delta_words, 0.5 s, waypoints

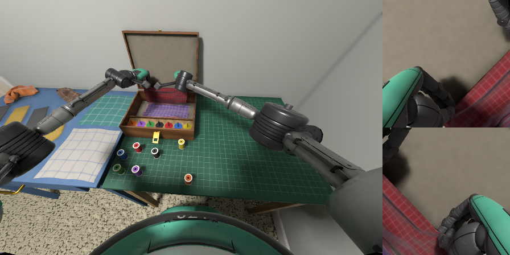R -58 410 594, 2 92 39, -19 -38 90, 0, tips 15 40 122, 20 53 125, 4 53 124, -12 49 122, -28 51 109. L -233 409 609, 1 92 39, -28 38 -88, 0, tips 15 -40 123, 21 -53 126, 4 -52 124, -13 -47 122, -28 -49 109. Base. Head 0 48. Camera 549, 0 79 61, 100 0 0

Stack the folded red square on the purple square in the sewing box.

R left 1 down 17 near 5 tipaway 0 open 1t501508497i500493497m500499500r500501500l500501500 L right 1 down 18 near 6 open 1t502489496i499510497m500501500r500500500l500500500 B500500501
